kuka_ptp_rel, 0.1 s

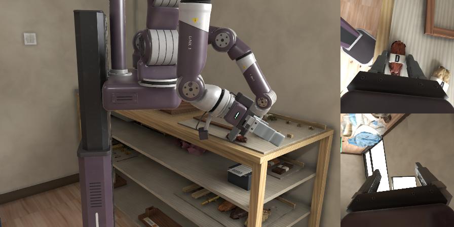R joints 79 17 47 120 -68 -62 -6, 295 -431 1055, 86 -12 -50, 13 99 -2, 94. L joints -27 71 19 59 158 -63 160, 427 83 868, -26 51 -82, 89 46 0, 54. Torso joints 825. Base. Camera -55 -1078 1277, 16 96 -25, 99 -16 1

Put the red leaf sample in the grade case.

L: GRIP(31.2)
